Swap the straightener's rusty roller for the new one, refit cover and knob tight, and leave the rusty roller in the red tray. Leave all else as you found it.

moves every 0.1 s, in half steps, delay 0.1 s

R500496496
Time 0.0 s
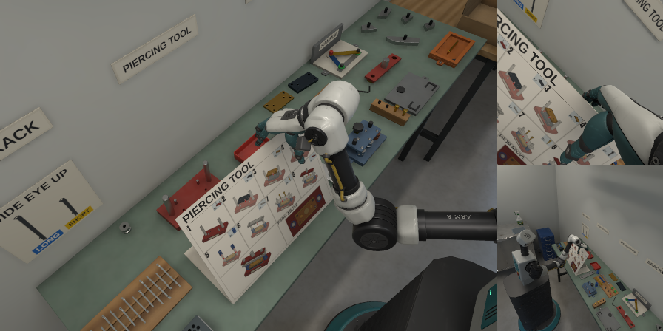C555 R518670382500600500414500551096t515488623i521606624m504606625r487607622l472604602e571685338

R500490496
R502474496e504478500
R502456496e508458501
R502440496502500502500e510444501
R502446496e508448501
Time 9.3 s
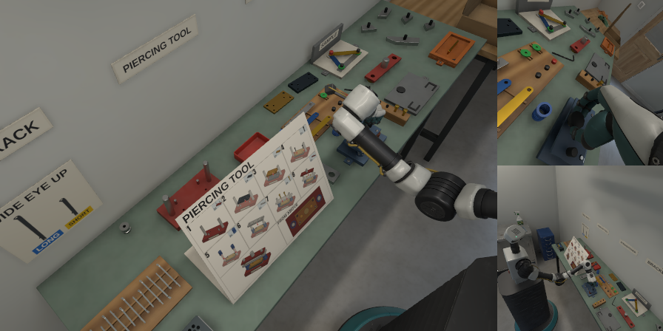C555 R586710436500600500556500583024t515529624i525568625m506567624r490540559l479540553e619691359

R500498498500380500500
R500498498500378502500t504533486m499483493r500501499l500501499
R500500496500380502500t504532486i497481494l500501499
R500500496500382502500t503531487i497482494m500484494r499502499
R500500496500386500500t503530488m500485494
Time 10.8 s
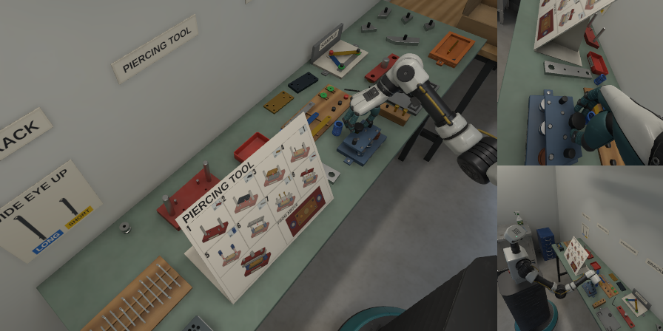C555 R586711436500600500402500481032t514524624i524572625m505571625r490542556l478542551e651684381

R500496496500604500500t501497500m501501500r501497505l501498506
R498496496500610500500r500499506l501499503
R496496496500612500500r500500504
R496496496502612500500r500501503l500500502
R498496498502614498500r500500502
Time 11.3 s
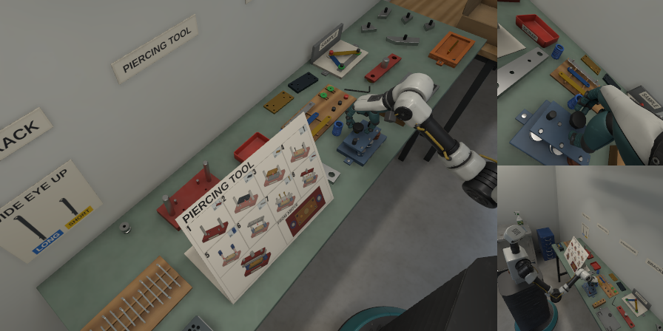C555 R586710436499600499426500567037t515521624i524573625m506573625r490540563l478540556e656697371

R498496498500616498500r500500502
R498496496500618498500l500500502
R498496496500618498500r500500501
R498496496500618496500
R498496498500618496500l501499501
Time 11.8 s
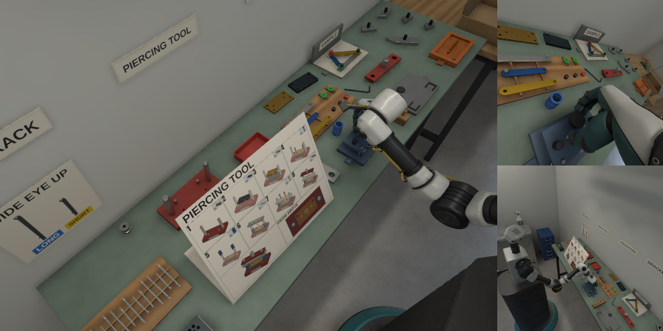C555 R586711436499600500519500598037t515521624i524573625m506573625r490541566l478540559e632700358

R498496498500612498500t500504500i499496500m500496500
R498494496500592498500
R500494496500558498500i500496500m500496500
R500494496500506500500t500503500i500501500m500496500
R500496496500456500500i500501500m500501500
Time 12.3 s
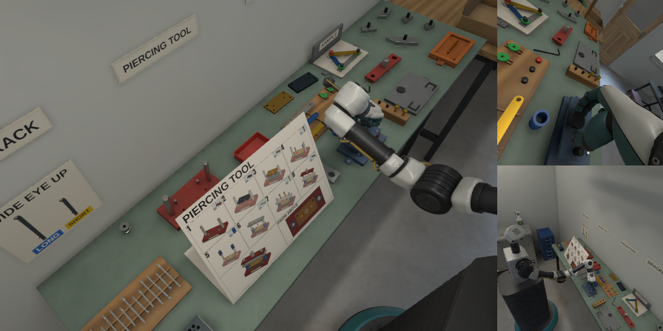C555 R586711436500600500581500558030t515524624i524570625m506569625r490540566l479539560e614685361

R500496496500416500500t500502501
R500498496500394500500t500500501i500499500m501499500
R502498496500384500500t501512497i499492499m500492498r500500498l500500498
R502496498500382500500t502524492i498486497m500486496r500500497
R502496498500380500500t503533486i498482495m499482493l501500497
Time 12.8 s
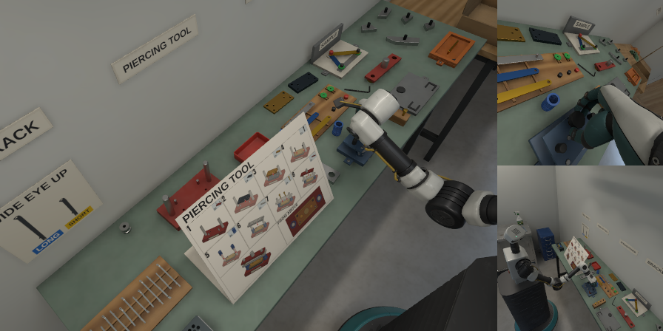C555 R586711436500600500513500599027t516528624i524570625m506568625r490540565l479539559e628698357

R500496496500382500500t503530488m500484494r500500497
R500496496500384502500t503533486i498481494m500482493r500500497l501501497
R500496496498386502500t503531487
R498496496498388500500t502526490i498485496m500485495r500500497l500500498
R499496494498390500500t502521493i498487497m500487496l500500498
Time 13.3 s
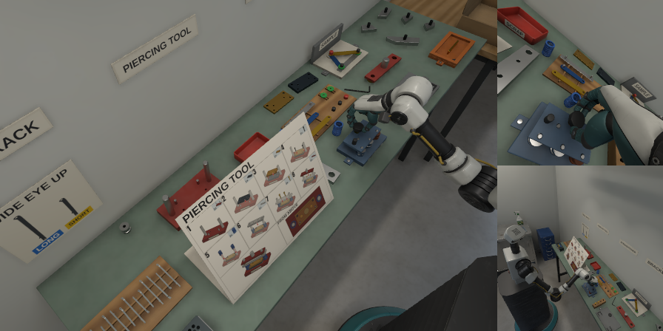C555 R587711436500600501422500562025t515529624i524569625m506567625r490540561l479540555e654699369

R499496494498388502500t501518494i498489497m500489496r500501497l500500498
R501496494496392502500t501513496i499492498m500492497r500500498
R501496494498408502500t501506499i500497499m500496499r500500499l501500500
R501496494498428500500t501500500i500501500m500501500r500500502l500500501
R501496492498456500500t500498500i500503500m500503500r500500502
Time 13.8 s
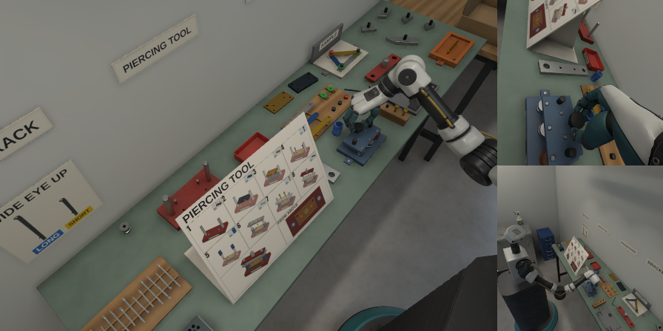C555 R586710437499600501403500478027t514526624i524569625m506568625r491540558l479540553e653686380

Rt500497500i500505500m500505500
R503496494t501495500m500505500r500500502l500500502
Ri500501500m500503500r500499503l500499504
Rm500501500
R500498498500518498500t500499500m500499500l500500504
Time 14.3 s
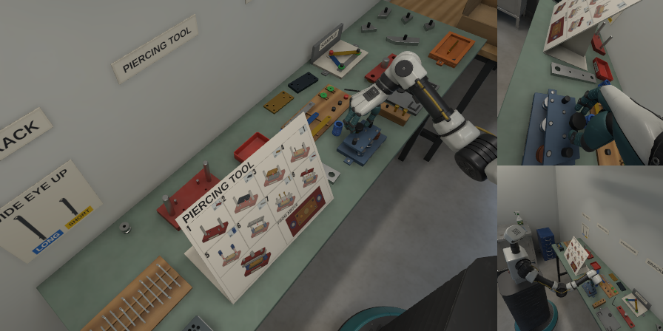C555 R586710436499600500406499465038t515521624i524573625m506573625r491540562l478539556e648682382

R500498498500542498500r500500502l500500502
R502498498500572500500t500501500
R500496496500592500500
R499496494502606500500r499500502l501500501
R497496494502610500500
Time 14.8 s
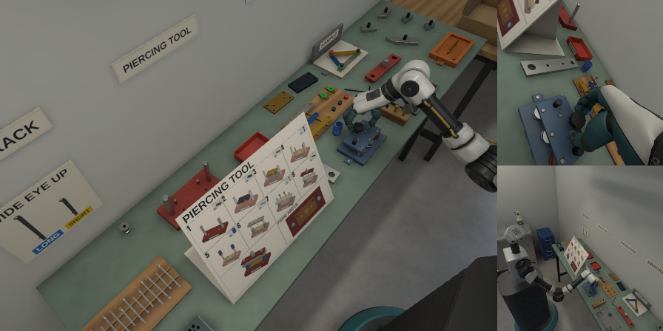C555 R587710436500600500402500519036t515521624i524573625m506572625r491539564l478539559e657689378

R496496496500612500500r500501501
R498498498500614500500r500501501
R498498498500616500500
R498498496500616498500
R498496496500618498500
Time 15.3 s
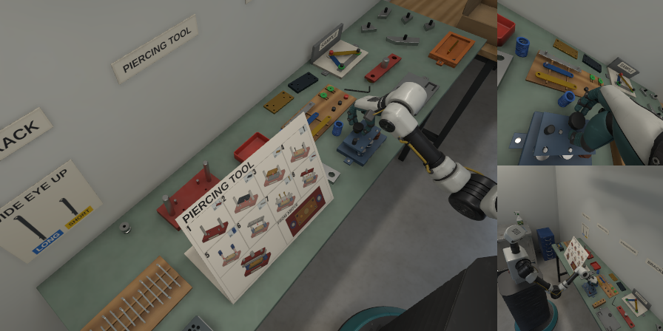C555 R586710436499600500462500593036t515521624i524573625m506572625r490540566l479539560e646701364

R498496496500618496500
R498496496500620496500
R496496496500620498500
R496496496500610498500t500505500i500495500m500495500
R498496496498586498500
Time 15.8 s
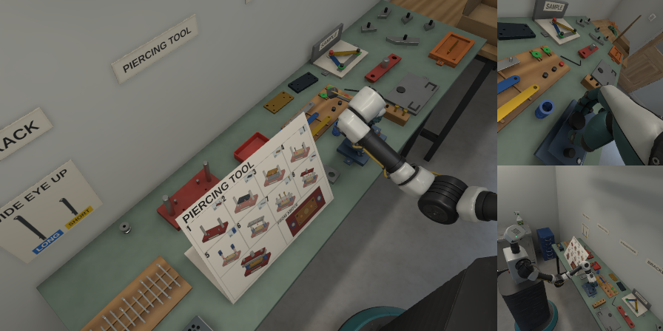C555 R586711436499600501561500579036t515521624i524572625m506572625r490540566l479539560e621694358

R502494496500546498500i500495500m500495500
R500494496500494500500i499499500m500498499
R501496494500446500500t501516496i499493498m500492497r500500498l500500498
R501496494498410500500t503530489i498485496m500485494r500500497l500500497
R502496496500390500500t503536484i498480493m500482492l501500497
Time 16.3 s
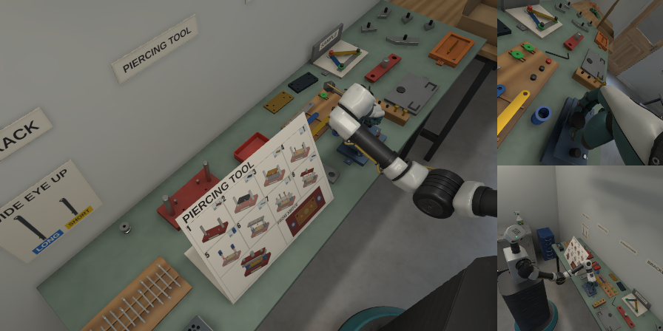C555 R586710436500600500565500576027t516527624i524569625m506569625r490540565l479539559e617689360

R502496498500382500500t503533486r500500497l501500497
R502496498500380500500t502532487m499482493r500500497
R500496498500380500500t502529489i497483495m499483494l500500498
R500496498500384502500t501525491i497486496m499486495r500500497l500500498
R500496498500384502500t501520493i498489497m500489496l500500498
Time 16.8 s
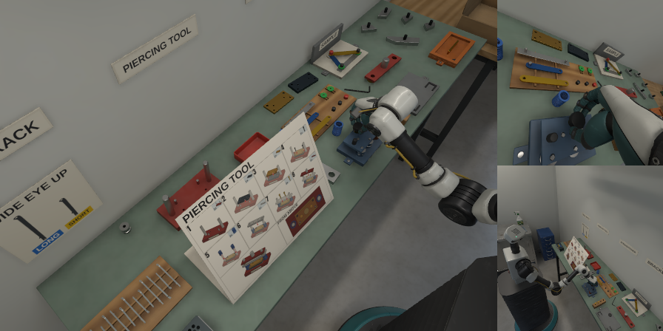C555 R586710436501600500467500594025t516528624i524568625m506568625r490540561l479539555e638701360

R500496498500386502500t500514496i499492498m500492497r500501497l500501498
R502496498498388500500t500512497i499493499m500493498l500501498
R502496498498390500500r500501498
R500496498498392502500t500515496i499491498m500492497r500501498l500501498
R502496498498394502500t500513497i499493498m500493498r500501499l500501499
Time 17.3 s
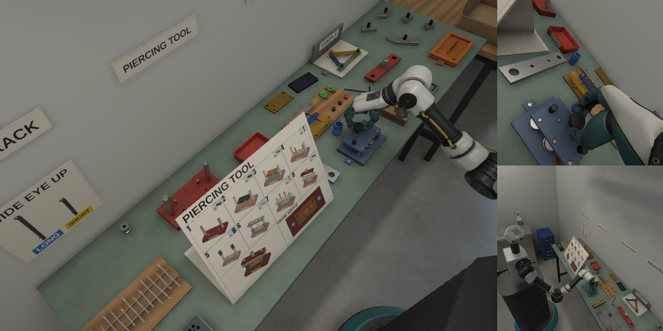C555 R586710436501600501403501523026t516527624i524568626m506568625r490541557l479540552e657693375

R502496498498412502500t500505499i500498499m500498499r500500501l500500501
R500496496500436502500t500499500i500502500m500501500
R500496496500484500500t500497500i500504500m500504500l500499501
R502496496500534500500t500496500i500505500m500505500
R502498496500574500500i500503500
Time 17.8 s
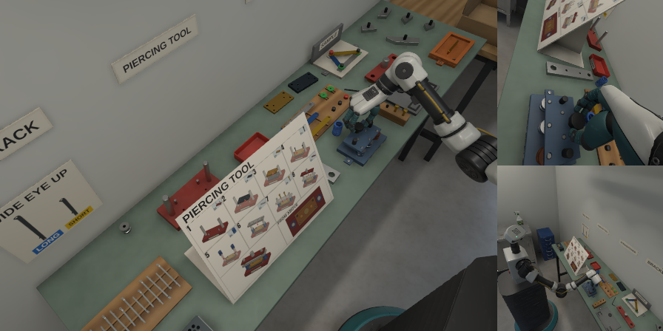C555 R586710436500600500403500475031t516524624i524571625m506570625r490541558l478540553e649683381

R503498494500596500500r500500501l501500501
R499496494500608500500t500499500r500499504l500500503
R496496496502610500500
R496496496502612500500t499499500r500499503
R498498496500614498500r500500502l500500502
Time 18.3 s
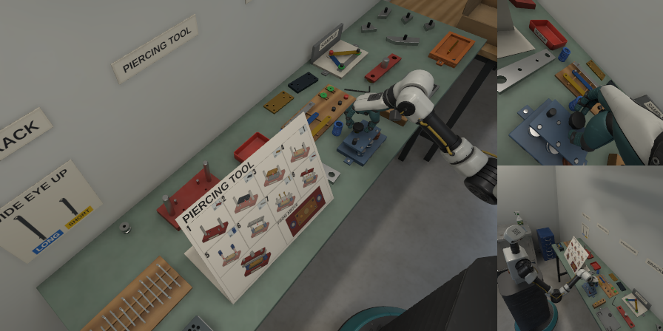C555 R586710436500600500419500558036t516522624i524573625m506573625r491540562l478540555e657696373

R498496498500614498500r500500502
R498496498500616498500r499500504l501499504
R498496496500616498500
R498496496500618498500r500500502l501500502
R498496496500620498500l500500501
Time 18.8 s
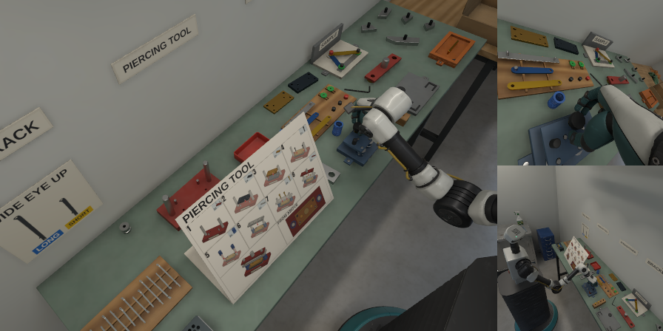C555 R586710436499600500507500600037t515521624i524573625m506573625r490540566l479539559e634701359

R496496496500620496500t500501500i500499500m500499500
R498496496498602496500t500505500i500495500m500495500
R498494498500578498500
R502494498500536500500t500504500i500495500m500495500
R500496496500486500500t500500499i499499500m500499500
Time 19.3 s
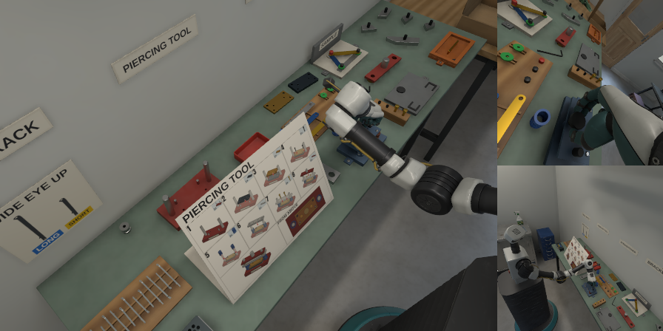C555 R586710436500600500581500559030t515525624i524569625m506570626r490540566l478539560e615686361

R501498494500438500500t501516496i498492498m500492497r500501498l501500498
R501496494500404500500t503531489i498485495m500485494r500500497l501500497
R502496496500388500500t504538484i498479493m500481492
R502496498500382500500m500481492r500500497l501500497
R502496498500380500500t503533487i497481494m499482493r500500497
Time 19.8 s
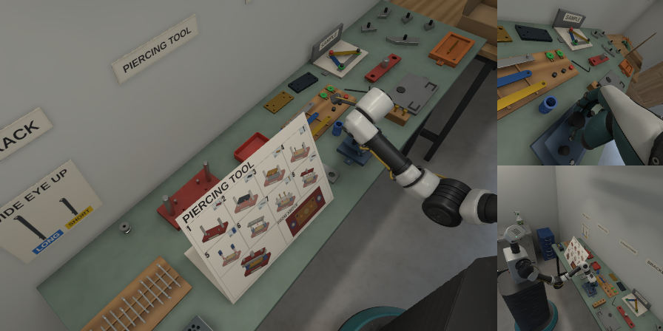C555 R586710436500600500525500597025t516528624i525568625m506568625r490540563l479539557e625697358

R500496498500382500500t501525491i497485496m499486495l501500498
R500496498500382500500t501523492i497487496m499488495r500500497l500500498
R500496498500386502500t501520493i498489497m500490496l500500498
R502496498500386502500t501515496i499492498m501493497r500500497l500500498
R502496498498390502500t500512497i499493498m501494498r499501498l500501498
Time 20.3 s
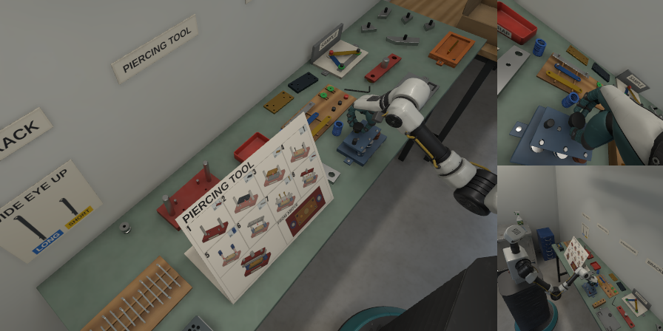C555 R586710436500600500430500571025t515527624i524568625m505567625r491540559l479539554e650700367

R500496498498388500500i499492498
R500496498498390500500t501515496i498491498m500492497r499501499
R502496498498398502500t501511497i499494498m500494498
R502496498500416502500t500503500i500499500m500499500
R500496496500440502500t500499500i500502500m500502500r500500501
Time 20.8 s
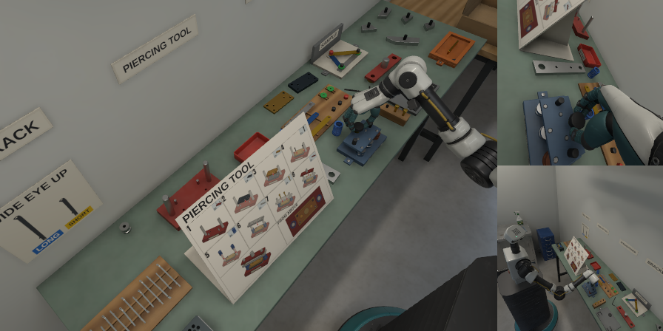C555 R586710436500600500401500485026t515527624i524568625m506568625r490540557l479540552e653687380

R500496496500468500500t499496500i500504500m500504500
Rt500496500i500504500m500504500
R502496496500498500500m500503500
Rt500498500r500500502l500499502
Rr500500504l500499504
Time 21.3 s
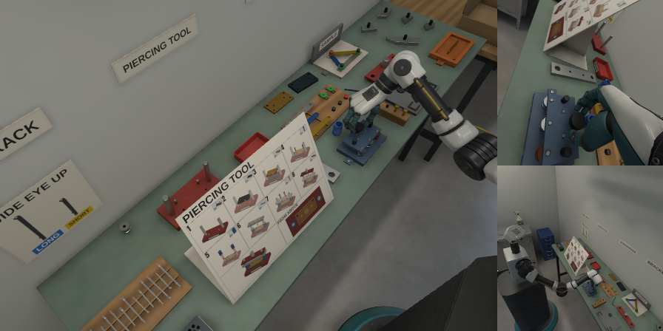C555 R586710436500600500407500464036t515522624i524572625m506572625r490540558l479540552e647681382

R500496498500508500500l500499503
R500496498500528500500r500500502
R500496498502554500500r500500502l500500502
R500498496502580500500r500500502
R501498494500598500500r500500502
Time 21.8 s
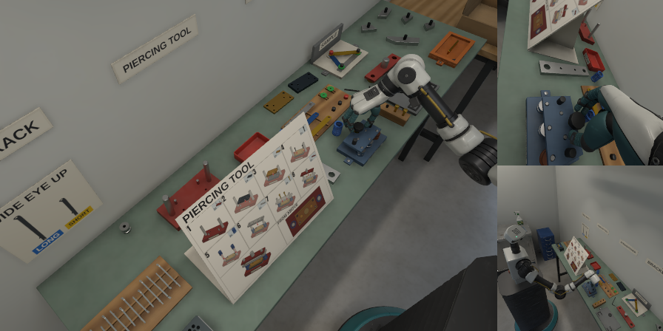C555 R586710437500600500401500490036t515521624i524573625m506573625r490540563l478539557e652685381

R499496494500608500500r500500502l501500502
R497496494500612500500r500500502
R496496496500614500500r500500502
R498498496500614500500l500500501
R498496498500614498500
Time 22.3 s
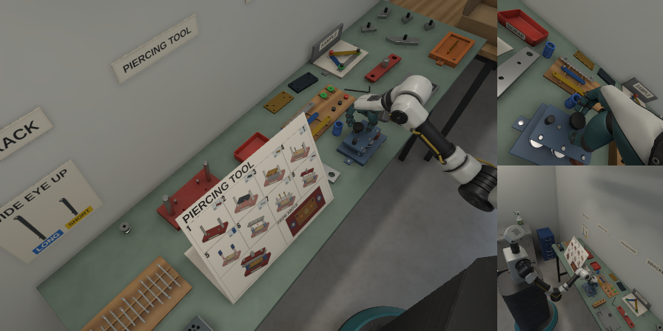C555 R586710436499600500435500576036t515521624i524573625m506573625r490540566l479539559e653699369

R498498496500618498500
R498498496500618496500
R498498496500618496500
R498496498500616498500
R498496496500618498500t500503500i499496500m500496500
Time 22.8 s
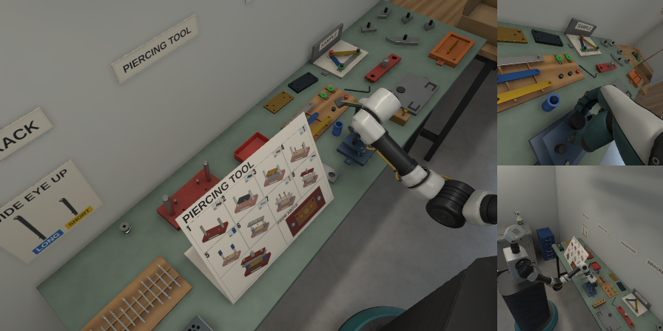C555 R586710436499600500532500595036t515521624i524573625m506573625r490540566l478539559e628698358

R498494496500598498500t500504500i499495500m500495500
R498494496500574498500t500504500i500495500m500495500
R500496496500526498500t500504500i500499500m500499500
R501496494498476500500t500502500i500498500m500497499
R501498494498430500500t502518495i498490497m500490496r500500498l500500498
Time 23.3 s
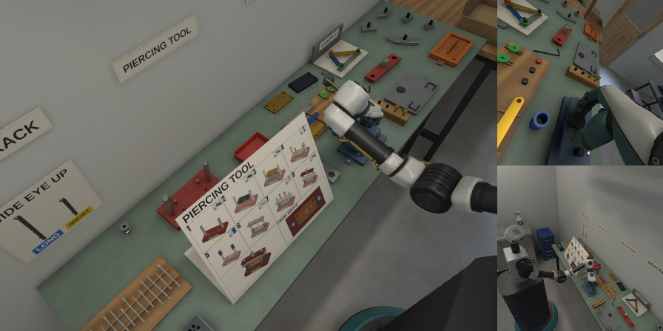C555 R585710436500600500579499561029t515525624i524569626m506570626r490540566l479539559e614685361

R502496496500400500500t503531488i498481494m499482493r500500497l501500497
R502496496500384500500t504535485i497478493m499481492
R502496498500382502500m499481492r500500497l501501497
R502496498500382502500t502532487m500482493r500500497
R502496498500382500500t501530488i498481494m501485494l500500498
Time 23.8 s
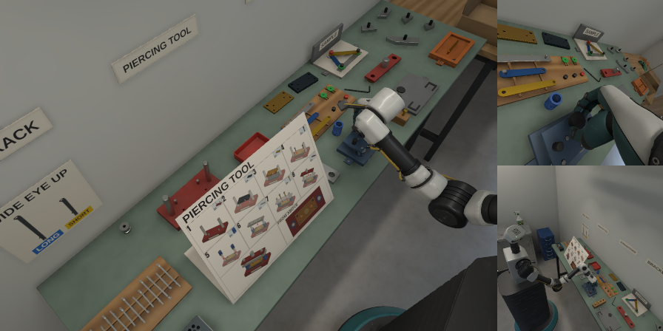C555 R586710436500600500501500600025t517528624i523568625m505567625r490540562l479540556e630699358

R500496498500382500500t500526490i499484495m501487495r500500497l500500498
R500496498500384500500t499520493i499487496m501490496l500500498
R500496498498388502500t499514496i499491498m500493498r500501497l500501498
R500496498498388502500t499511497i498493498m500494498l500501498
R502496498498388502500t500510498i498494499m500495499r500501498
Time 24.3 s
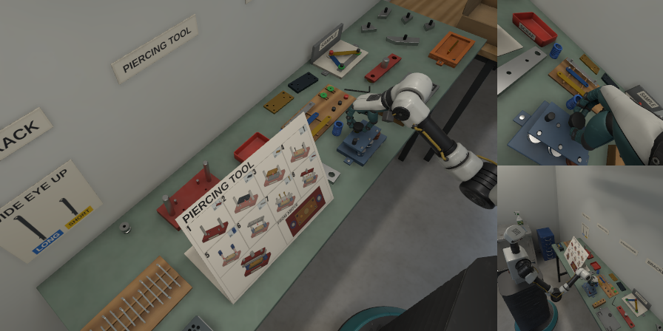C555 R586710436501600500415501553026t515527624i524567625m506567625r490540558l479540553e654697370

R502496498498390502500l500501499
R502496498498402502500t500506499i500496499m500497499
R502496498500420502500t500501500i501499500m500499500r500500501l500500501
R500496498500454502500t500498500i501502500m500502500
R502496496500506500500t500496500i500504500m500504500
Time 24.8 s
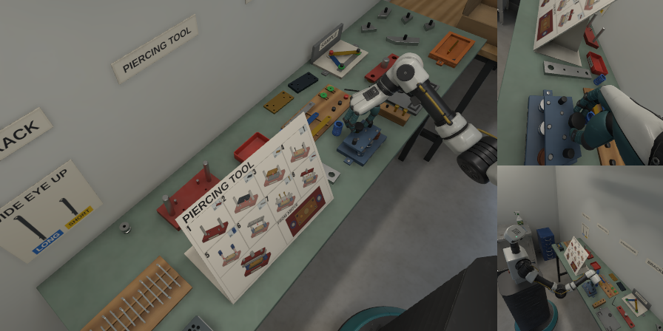C555 R586710436500600500404500472028t515525624i524568626m506568626r490541558l478541552e650684381

R502496496500552498500i500504500m500505500
R502496496500584498500m500503500
R500496496500602500500t500499500r500500502l501499502
R498496496502608500500i499501500r500499504l501498503
R496498496502612500500l500499502
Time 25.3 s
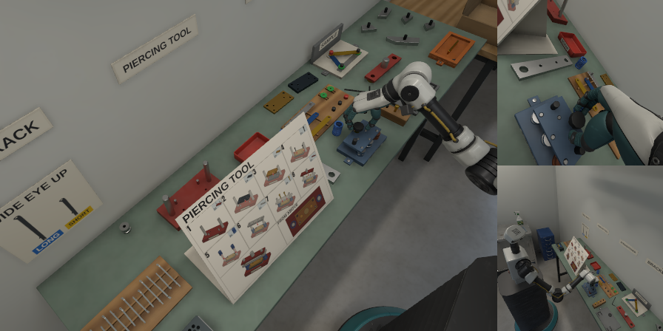C555 R587710436500600499405501530036t515522624i524572626m506572626r491541559l479540554e657691377

R496496496502614500500r500498503l500500502
R498498496500612500500r500500502l500500502
R498496496500616500500r500500502
R498496496500618498500r500500502l500500502
R498496496500620496500l500500502
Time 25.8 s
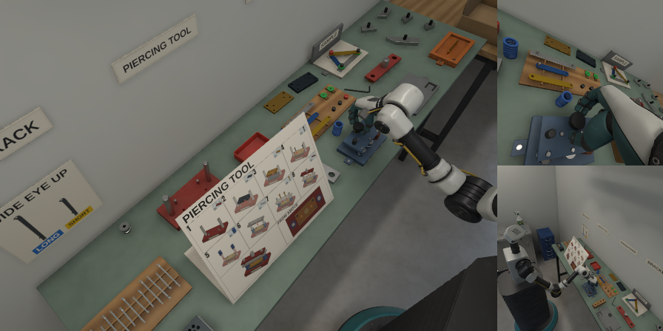C555 R586710436499600499474500597036t515521624i523573626m506572626r491540564l479539557e643701363

R498496498500618496500r500500502
R498496498500620496500r499501502l500500502
R498496498500616498500t500505500i500494500m500495500
R498494496500596498500
R500494496500566498500t500505500i500494500m500495500
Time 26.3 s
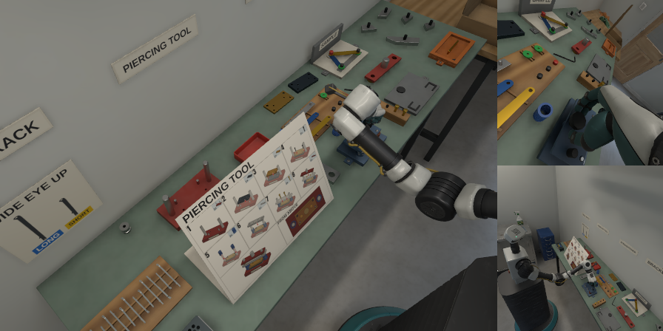C555 R586710436499600500569500572032t515523624i524570626m506570626r490540566l478539560e619691359

R500494496500514498500i500497499m500498499
R501496494500466500500t502516495i499491497m500491496r500500498l501500498
R501498494500422502500t503529490i498485495m500486494r500500497
R500496496500396502500t503530489i498483495m500485494l501500497
R502496496500384500500t502530488i497482494m500483493r500500497
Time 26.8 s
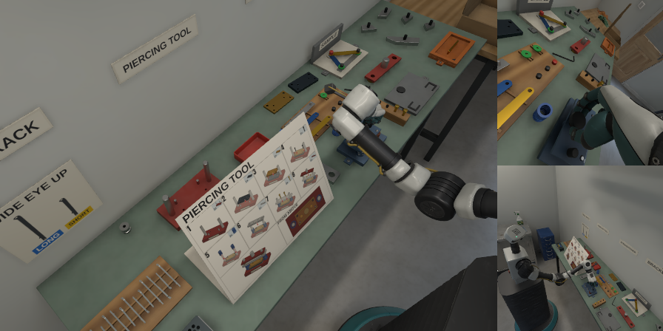C555 R586710436500600500555500583025t516528624i524568625m506568625r490540564l479540558e618691359

R502496496500382500500m500484494r500500497l501500498
R502496498500382500500t502528489i497483495r500500497l501500498
R502496498500380500500t501526491i498484496m499486495r500500497l500500498
R502496498500384500500t501523492i498486496m499488496l500500498
R502496498500386500500t500518494i499489497m500490497r500501497l500500498
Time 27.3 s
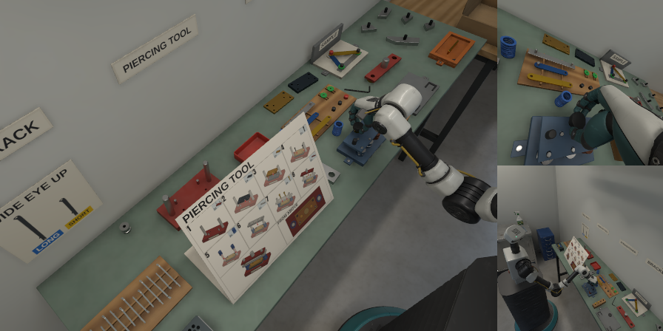C555 R586710436500600500456500590025t516527624i524567626m506568625r490540561l479540555e642701362

R502496498498388502500t500515496i499491498m500492498l500501498
R502496498498386502500t499512497i499493498m501494498r500501498l500501498
R502496498498388502500t500511497r500501498l500501498
R502496500498392502500
R502496500498406502500t500506499i500497499m500497499r500501500
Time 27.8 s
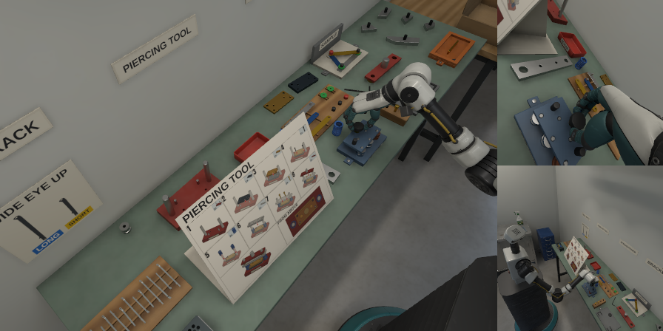C555 R586710436500600500401500511026t515526624i524567625m506568625r490541557l478541552e657691376

R500496498500424500500t500501500i500501500m499500500r500499501l500500501
R500494498500450500500t500498500i500502500m499503500
R502494498500478500500t500496500i500504500m500505500
R502496496i500504500m500505500
Rt499497500m500502500r500500501
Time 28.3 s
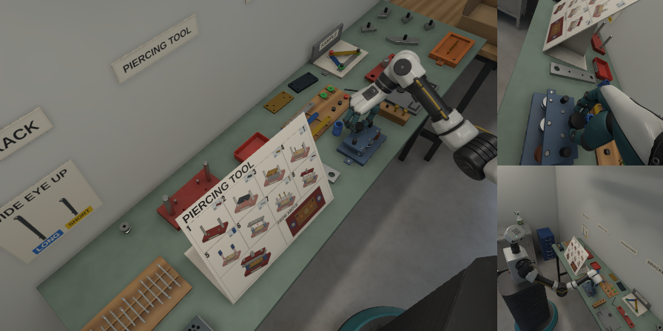C555 R586710436500600500406500465033t516523624i524570625m506571625r490540558l478541552e647681382

Rr500500502l500500502
R500496498500516500500m501500500r500501505l501498505
R500496498500538500500
R502498496500564500500r500499503l500500503
R503496494500588500500i499500500r500499503l500500502
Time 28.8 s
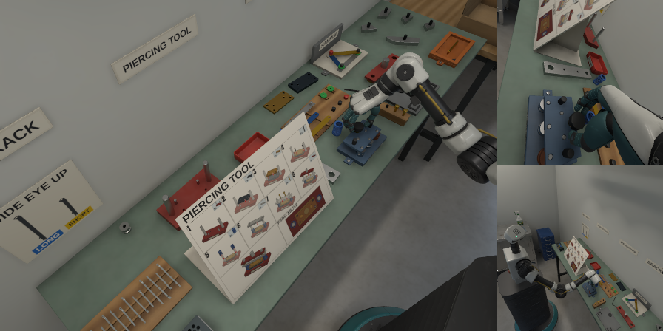C555 R586710436500600500402500482037t515521624i524572625m506573625r490541563l479539557e650684381

R501496494500604500500r500500502l500500502
R499496494502610500500r500500502
R496498496502610500500
R496498496500612500500r500500501
R496496498500614500500
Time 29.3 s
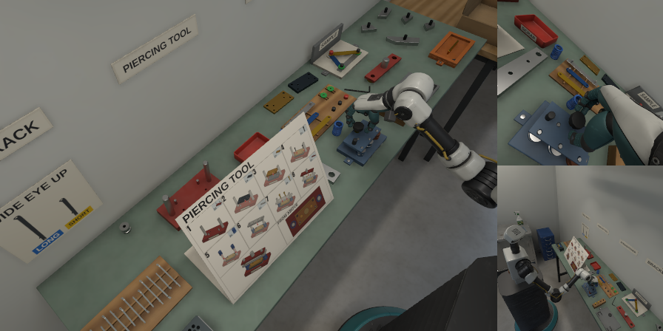C555 R586710436499600500426499567037t515521624i523573625m507573625r490540565l478539559e656697371

R498496496500618498500
R498498496500618498500
R498498496500618498500
R498496496498618496500
R498496498498618496500
